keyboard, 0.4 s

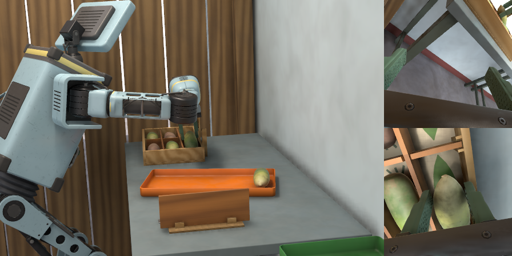R -33 514 2247, 9 99 6, 99 -10 9, 45. L -535 591 2452, 96 27 -10, 7 -56 -83, 110. Base. Camera 585, -1 21 98, 100 5 0

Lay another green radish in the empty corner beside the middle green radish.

R> a2 f6 x10
